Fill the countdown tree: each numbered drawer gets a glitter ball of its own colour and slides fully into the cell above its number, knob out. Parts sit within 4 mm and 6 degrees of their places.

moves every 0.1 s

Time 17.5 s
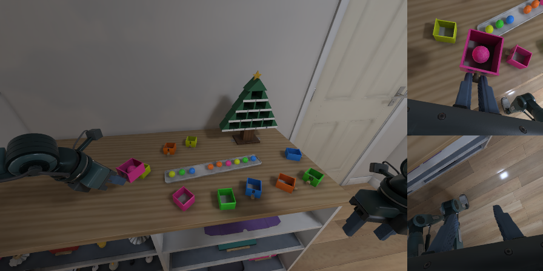C532 R595604298500600500599500488060e621508241 L436595328525585547589500454012e368544251 E493532

B514486445
B516485437
B517484431
B518482425
B519480421
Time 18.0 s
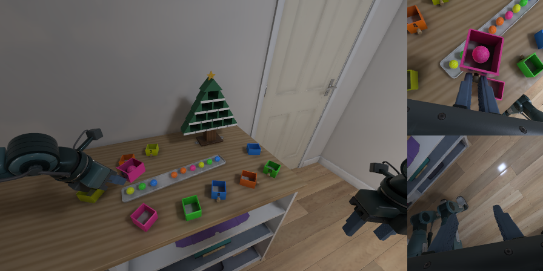C532 R595604298500600500599500488060e622508241 L436595328525585547589500454012e369544251 E493532

B520480419
B520480419
B520480420
B519481423
B518482427
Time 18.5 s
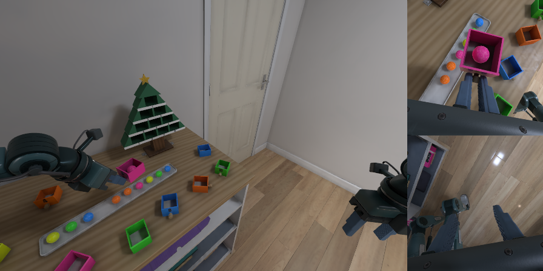C532 R595604298500600500599500488060e621508240 L436595328524585547589500454012e368544250 E493532

B517483432
B516485437
B514487445
B512489454
B509491463
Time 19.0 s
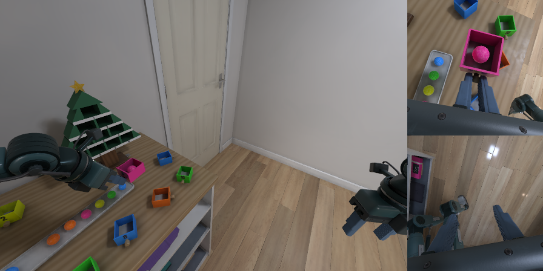C532 R595604298500600500599500488060e621508240 L436595328524585547589500454012e368544251 E493532

B507494473
B504497484
hold
hold
hold
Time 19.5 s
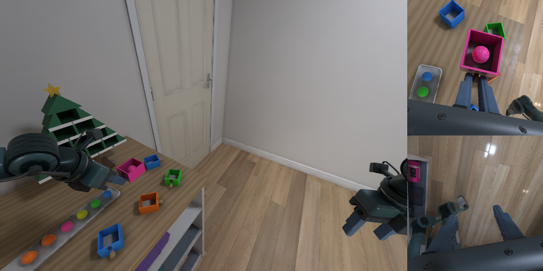C532 R595604298500600500599500488060e621508241 L436595328524585547589500454012e368544251 E493532

hold
hold
E504501
E523504
E553510
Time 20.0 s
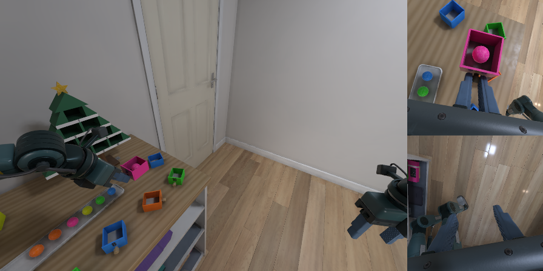C532 R598604293500600500599500483060e622508235 L441594331527585546587500450012e369544257 E495533

E588516
E616521
E630524
E627523
E607520
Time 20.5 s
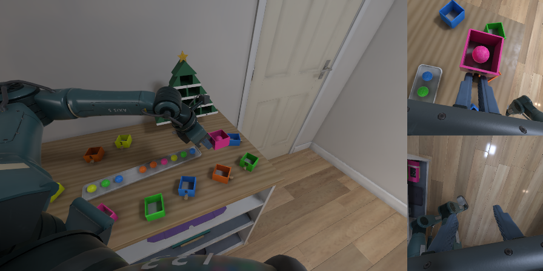C539 R618601225500600500571500430060e604505164 L510592346548585522542500409012e409542326 E530539

E573513
hold
hold
hold
hold
hold
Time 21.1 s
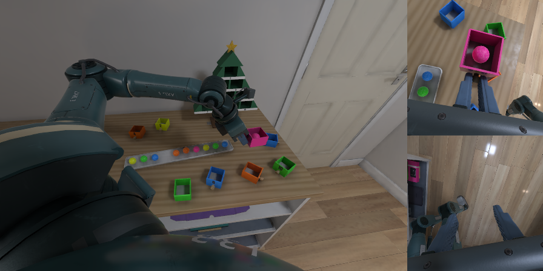C541 R615601203500600500557500418060e589504145 L532591342551585513524500403012e429541342 E541541

hold
L500500501500499500500
L503499507500493500500
L506498516500486500500
L510497529500474500500
L513496539500463500500
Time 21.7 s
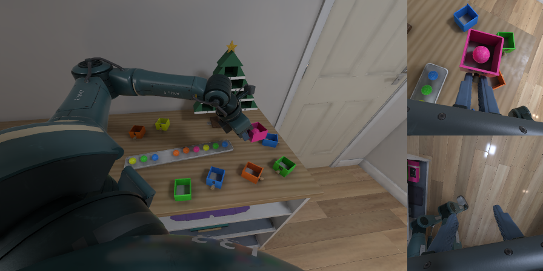C541 R615601203500600500557500418060e589504145 L535591349547585523544500410012e434540343 E541541

L515495545501457500500
L515494547501456500500
L515494546500455499500e549492506
L514495545500455499500e553491502
L512495547501458500500
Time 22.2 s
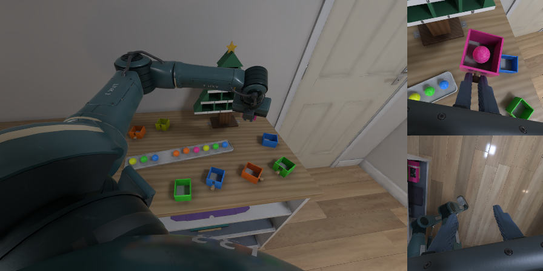C541 R615601203500600500557500418060e589504145 L543588374516585550596500471012e459537347 E541541

L509495547501462500500
L506495538500472500500
L503498526500483500500
L501499513
L499500505
